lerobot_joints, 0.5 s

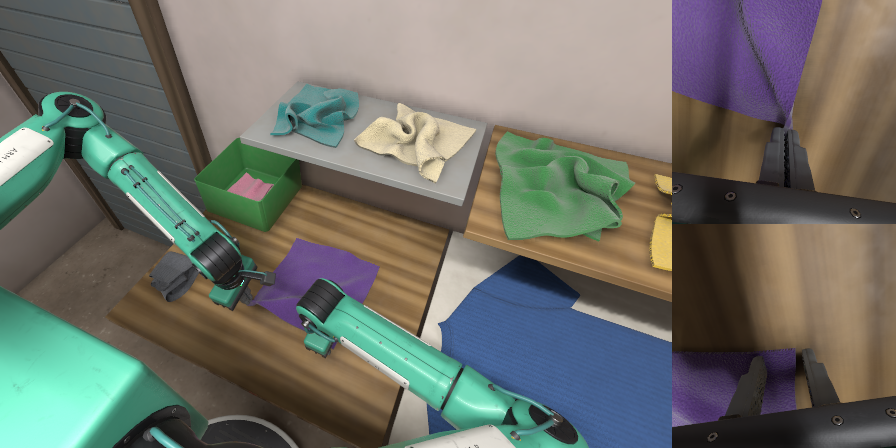R joints 50 46 -84 123 -132 85 -10, 419 -173 15, 11 -1 -99, -99 4 -11, 36. L joints 87 21 -121 119 62 -66 19, 423 51 44, 14 0 -99, -99 -3 -14, 2. Torso joints 688. Base. Camera 119 -328 808, 60 27 -75, 41 -91 -1
{"right_j1.pos": 49.9, "right_j2.pos": 46.2, "right_j3.pos": -83.8, "right_j4.pos": 123.4, "right_j5.pos": -132.2, "right_j6.pos": 85.3, "right_j7.pos": -10.1, "right_grip.pos": 33, "left_j1.pos": 87.3, "left_j2.pos": 20.7, "left_j3.pos": -120.9, "left_j4.pos": 119.2, "left_j5.pos": 62.0, "left_j6.pos": -66.4, "left_j7.pos": 19.1, "left_grip.pos": 2, "t1.pos": 687.6, "forward.pos": 0.0, "left.pos": 0.0, "turn_left.pos": 0.0}

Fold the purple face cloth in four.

{"right_j1.pos": 49.7, "right_j2.pos": 46.2, "right_j3.pos": -83.8, "right_j4.pos": 123.3, "right_j5.pos": -132.8, "right_j6.pos": 85.1, "right_j7.pos": -9.8, "right_grip.pos": 24, "left_j1.pos": 87.3, "left_j2.pos": 20.8, "left_j3.pos": -120.9, "left_j4.pos": 119.2, "left_j5.pos": 62.1, "left_j6.pos": -66.4, "left_j7.pos": 19.1, "left_grip.pos": 0, "t1.pos": 687.2, "forward.pos": -0.2, "left.pos": -0.1, "turn_left.pos": 0.0}
